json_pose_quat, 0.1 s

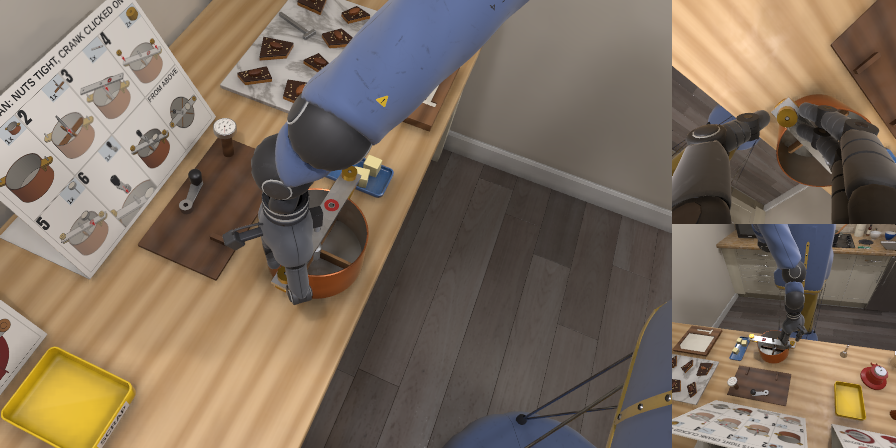R 692 108 115, -1 0 -100, 75 -66 -1, 36, tips 0 -30 176, 15 29 178, -15 28 178. Camera 467 454 901, 22 -50 -84, -86 -50 7
{"arm": {"position": [0.692, 0.108, 0.115], "rotation": [0.001, -0.910, -0.414, 0.006], "gripper": 0.036, "thumb": [0.000, -0.030, 0.176], "index": [0.015, 0.029, 0.178], "middle": [-0.015, 0.028, 0.178]}}

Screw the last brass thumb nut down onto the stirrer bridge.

{"arm": {"position": [0.692, 0.107, 0.114], "rotation": [0.002, -0.827, -0.562, 0.006], "index": [0.015, 0.028, 0.178], "middle": [-0.015, 0.029, 0.178]}}
